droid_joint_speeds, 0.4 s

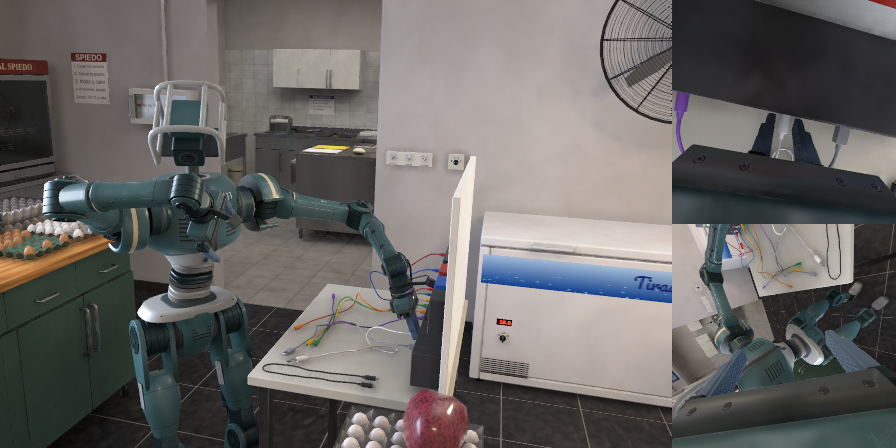R joints -62 141 74 79 -18 94 -172, 418 -114 412, -48 61 -62, 35 -52 -78, 110. L joints 73 62 -90 85 64 -66 66, 533 440 59, 27 22 -94, 59 -81 -2, 24. Torso joints 490. Base. Camera 1606 -738 771, -75 61 -24, 63 78 2

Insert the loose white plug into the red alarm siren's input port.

[0.00, 0.00, 0.00, 0.01, 0.00, 0.00, 0.00, 0.00, 0.05, 0.10, 0.03, 0.23, -0.02, -0.09, 0.04, 0.78, 0.000, 0.000, 0.000, 0.000]
